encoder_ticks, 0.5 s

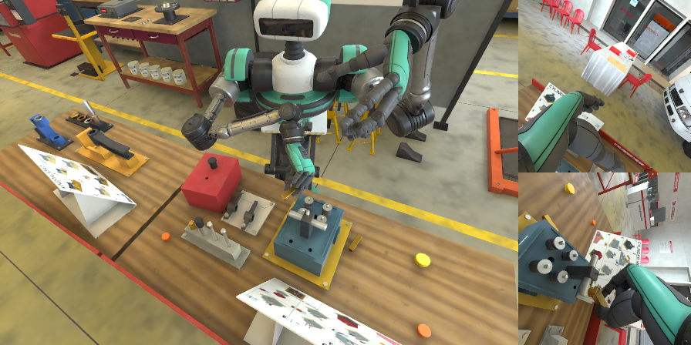R joints 80 20 -70 114 38 -94 15, 476 32 1064, 42 -39 -82, 60 80 -7, 5, tips 16 33 124, 16 59 126, 6 45 63, -10 42 56, -22 42 51. L joints 94 24 -21 84 60 -95 86, 568 109 1422, 22 -87 -45, -93 -33 17, 96, tips 15 12 123, 21 -106 124, 4 -106 125, -13 -107 122, -28 -104 102. Torso joints 276. Base. Camera 938 73 1647, -66 -19 -73, -17 98 -10
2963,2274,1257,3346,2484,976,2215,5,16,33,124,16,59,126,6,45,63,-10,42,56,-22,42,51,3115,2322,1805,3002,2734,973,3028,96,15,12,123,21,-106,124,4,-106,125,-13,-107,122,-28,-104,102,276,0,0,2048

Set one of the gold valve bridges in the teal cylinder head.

2887,2304,1170,3419,2380,1145,2152,0,17,47,119,18,45,121,6,45,63,-10,42,57,-21,41,51,3115,2322,1805,3002,2734,973,3028,96,15,12,123,21,-106,124,4,-106,125,-13,-107,122,-28,-104,102,276,0,0,2048
